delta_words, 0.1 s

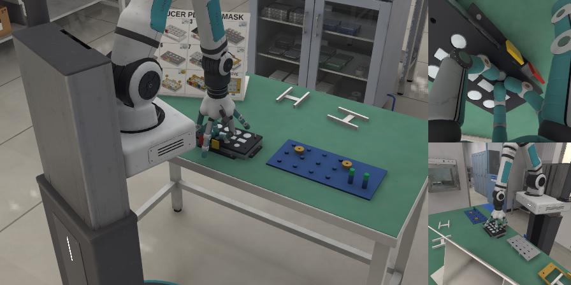R 3 889 1352, 0 100 0, -75 0 66, 13, tips 0 -14 133, 94 -30 143, 8 12 133, -8 12 133, -101 -33 139. Base. Camera 919, 0 56 83, 100 1 0

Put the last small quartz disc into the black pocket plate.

R up 11 open 4t500497500i504499498m502502500r498502500l498499498
